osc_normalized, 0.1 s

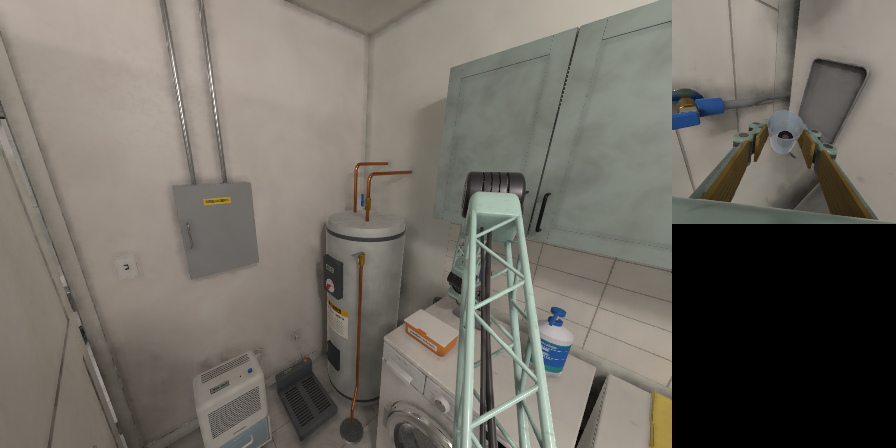R 478 -983 91, 20 -73 -66, 5 68 -73, 55. Base. Camera 55 155 775, 78 -57 -27, -59 -81 0

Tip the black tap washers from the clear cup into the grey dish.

[-0.011, -0.001, -0.024, 0.020, -0.086, -0.029, 0.47, 0.000, 0.000, 0.000]
